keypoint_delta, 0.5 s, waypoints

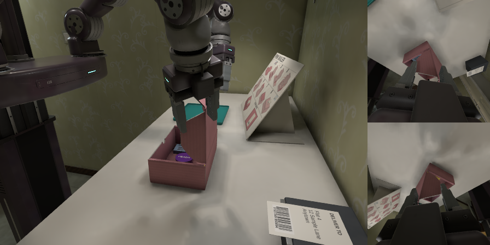R 23 164 431, 8 94 33, -90 21 -37, 60. L 99 164 706, -9 94 -32, 58 -21 -79, 60. Base. Camera 365, -1 37 93, 100 3 0

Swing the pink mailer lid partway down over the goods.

R510519534494500499502498501 L488519468500501503503499495 B500500500
